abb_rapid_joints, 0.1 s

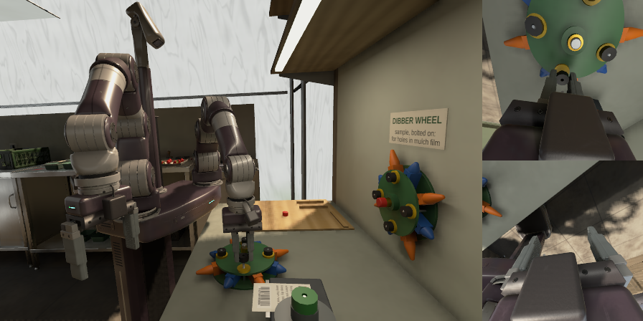R joints 52 -18 40 109 0 49 -52, 230 -402 177, 1 0 -100, 0 -100 0, 94. L joints -47 38 16 77 0 49 167, 387 -157 77, 0 0 -100, 87 50 0, 25. Torso joints 643. Base. Camera 634 -662 403, -43 89 -15, 90 43 -4
T_ROB_R: MoveAbsJ [51.5,-18.4,40.3,108.7,0.2,48.9,-51.7], vmax, fine, tool0;
T_ROB_R: g_MoveTo 94.0;
T_ROB_L: MoveAbsJ [-46.7,38.5,16.3,76.6,-0.3,48.7,166.8], vmax, fine, tool0;
T_ROB_L: g_MoveTo 24.5;
Set_torso [642.9];
Set_base [0.0,0.0,0.0];

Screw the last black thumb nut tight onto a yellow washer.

T_ROB_L: MoveAbsJ [-46.7,38.7,16.4,76.6,-0.3,48.3,166.9], vmax, fine, tool0;
T_ROB_L: g_MoveTo 0.4;
Set_base [0.0,-0.1,0.0];
